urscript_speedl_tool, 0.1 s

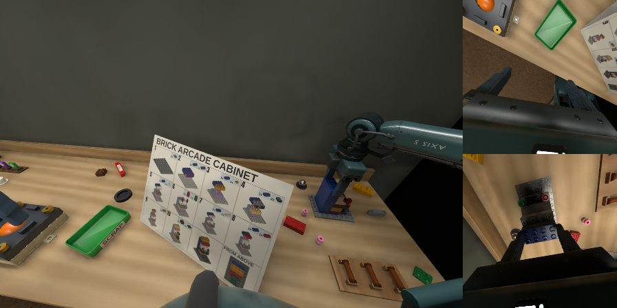R 330 384 353, 1 100 1, -15 1 -99, 62. L -435 253 147, 1 100 1, 99 -1 14, 110. Base. Camera 1355, 0 59 80, 100 0 0

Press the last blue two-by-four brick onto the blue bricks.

speedl(in_tool([0.000, 0.000, 0.000, 0.01, 0.02, 0.00]), a=5) # right
rq_move(134) # right
speedl(in_tool([0.000, 0.000, 0.000, 0.00, 0.00, 0.00]), a=5) # left
rq_move(0) # left
set_base([0.000, 0.000, 0.00])
